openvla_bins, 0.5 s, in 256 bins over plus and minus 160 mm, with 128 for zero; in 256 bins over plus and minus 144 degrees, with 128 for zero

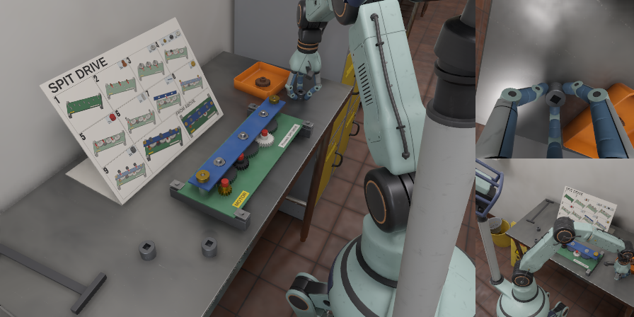R 200 -205 1162, -1 75 66, -86 -34 37, 26, tips 0 -20 146, 18 12 146, -18 10 146. Base. Camera 1499, 1 -75 -67

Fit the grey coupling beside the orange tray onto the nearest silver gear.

109 108 70 128 128 128 20 128 128 128 128 128 128 128 128 128 128 128 128
